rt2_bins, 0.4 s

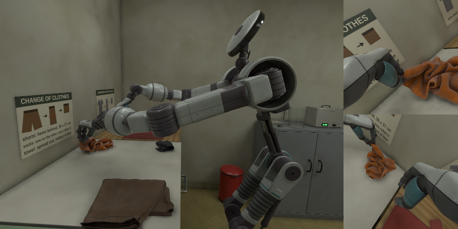R 870 -341 1007, -9 0 -100, 97 21 -9, 40, tips 21 28 153, 30 88 155, 6 88 154. L 1030 -40 939, 45 -16 -88, -82 31 -47, 0, tips 23 -47 154, 31 -64 155, 9 -58 154. Base. Camera 429 1073 1291, 5 -99 -16, -100 -5 2

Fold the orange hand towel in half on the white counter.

0 128 128 128 128 128 128 170 128 128 128 128 128 128 128 128 128 120 133 139 128 128 128 255 128 128 128 128 128 128 128 128 128 128 128 128
